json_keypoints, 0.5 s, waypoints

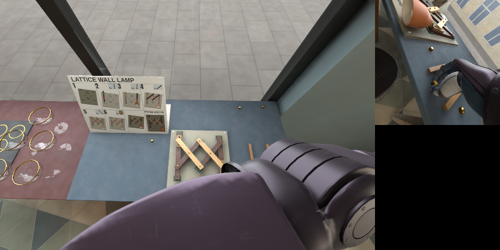R -1 -361 12, 0 0 -100, 99 16 0, 12, tips 13 29 103, 19 53 105, 5 53 104, -8 34 54, -18 33 49. Base. Head -22 63. Camera 107 -28 749, 42 -17 -89, -38 -92 0
{"arm": {"points": [-1.4, -360.4, 132.2, -17.0, -363.2, 12.2, 14.5, -358.1, 12.2], "thumb": [13.1, 28.8, 103.0], "index": [19.3, 53.5, 104.6], "middle": [5.4, 53.0, 103.9], "ring": [-8.1, 34.0, 53.9], "little": [-18.0, 32.6, 49.2]}, "base": [0.0, 0.0, 0.000], "head": [-0.390, 1.098]}

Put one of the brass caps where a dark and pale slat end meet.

{"arm": {"points": [-1.3, -360.3, 132.2, -11.0, -362.1, 12.2, 8.7, -358.9, 12.2], "thumb": [14.1, 36.8, 101.0], "index": [19.1, 48.6, 103.6], "middle": [5.4, 48.3, 102.7], "ring": [-8.1, 34.0, 50.8], "little": [-17.3, 32.9, 45.2]}, "base": [-0.5, -0.7, -0.001]}
